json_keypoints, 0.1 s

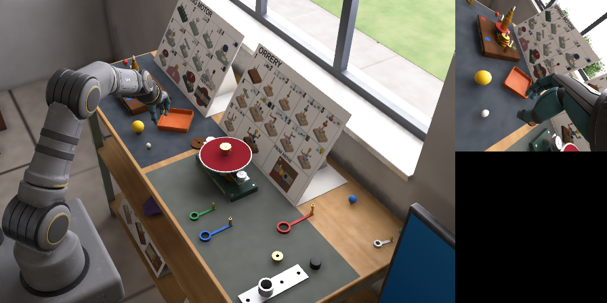R 486 368 119, 0 0 -100, 81 58 0, 34, tips 13 16 105, 20 62 105, 6 63 106. Base. Camera 46 -766 1043, 38 64 -66, 86 -51 0
{"arm": {"points": [485.9, 368.3, 239.3, 464.3, 352.5, 119.2, 507.9, 383.9, 119.3], "thumb": [12.8, 16.2, 104.7], "index": [20.3, 62.2, 105.2], "middle": [5.6, 62.8, 105.8]}, "base": [0.0, 0.0, 0.000]}

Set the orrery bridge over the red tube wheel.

{"arm": {"points": [484.8, 337.6, 245.6, 458.6, 316.8, 125.6, 511.5, 357.9, 125.6], "thumb": [12.8, 9.2, 104.7], "index": [20.3, 69.2, 105.2], "middle": [5.6, 69.7, 105.8]}, "base": [-0.1, -0.2, 0.000]}
